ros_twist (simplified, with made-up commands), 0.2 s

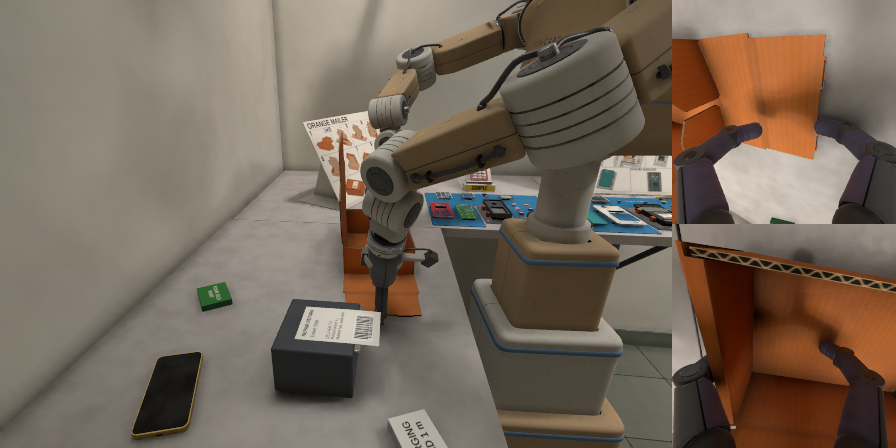R 401 -97 21, 16 -2 -99, -16 99 -5, 86, tips 0 -55 146, 0 47 146. L 396 197 17, 7 -38 -92, -3 92 -39, 52, tips 0 39 133, 0 -30 130. Base. Camera 414 800 412, 9 -92 -38, -100 -9 -1

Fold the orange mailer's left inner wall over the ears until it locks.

right_twist: {linear: {x: 0.000, y: 0.000, z: 0.000}, angular: {x: 0.00, y: 0.00, z: 0.00}}
right_gripper: {position: 0.091}
right_thumb: {thumb_x: 0.000, thumb_y: 0.005, thumb_z: 0.000}
right_index: {index_x: 0.000, index_y: 0.015, index_z: 0.002}
left_twist: {linear: {x: -0.005, y: -0.001, z: 0.011}, angular: {x: 0.00, y: 0.00, z: 0.00}}
left_gripper: {position: 0.036}
left_thumb: {thumb_x: 0.000, thumb_y: -0.017, thumb_z: -0.004}
left_index: {index_x: 0.000, index_y: 0.000, index_z: 0.000}
cmd_vel: {linear: {x: 0.000, y: 0.000}, angular: {z: 0.00}}
